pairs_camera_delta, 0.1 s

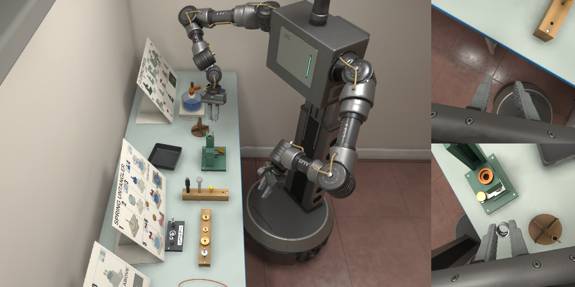R -10 -124 1889, -1 91 41, -94 -15 30, 20. L 197 198 1657, -34 73 59, -27 -68 68, 36. Base. Camera 1404, 1 -71 -71

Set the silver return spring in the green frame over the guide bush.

R: position x=-10 y=+31 z=-53 rotation rx=-0.5 ry=+1.5 rz=+0.4 grip=-5 | L: position x=+0 y=+0 z=+0 | base forward=+0 left=+0 turn_left=+0.0
